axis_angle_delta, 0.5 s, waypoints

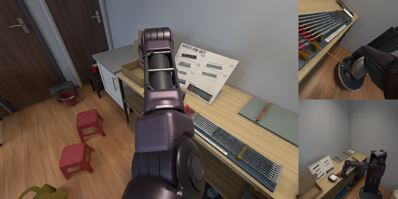R 82 -484 780, -4 -6 -100, -83 56 0, 0, tips 15 33 90, 16 42 91, 6 38 55, -9 35 49, -18 34 45. Base. Head -72 42. Camera 76 -83 1331, 23 -70 -67, -95 -31 0

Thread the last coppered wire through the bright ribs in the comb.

position: -1.6 -2.6 0.0; rotation: -0.65 -0.09 0.76 0.1; thumb: 0.0 0.3 -0.2; index: 0.0 -0.4 -0.2; middle: 0.0 0.0 0.0; ring: 0.0 0.0 0.0; little: 0.0 0.0 0.0
head: 0.1 0.0
